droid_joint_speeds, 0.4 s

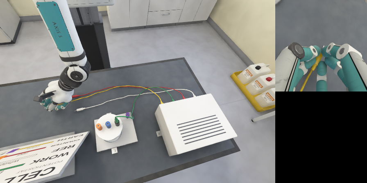R joints -3 56 109 -78 47 -93, 535 -153 909, 7 -72 -70, -97 13 -22, 15, tips 0 -15 147, 14 -4 147, 9 12 147, -9 14 147, -16 -6 148. Torso joints 835. Base. Camera 853 133 1444, -48 18 -86, 25 97 6

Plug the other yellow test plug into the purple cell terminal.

[-0.01, -0.11, 0.05, 0.11, -0.10, 0.05, 1.00, 0.000, 0.000, 0.000, 0.000, 0.000, 0.000, 0.000, 0.000, 0.000, 0.001, -0.006, -0.002, 0.003, 0.005, -0.002, 0.000, 0.000, 0.000, 0.000]
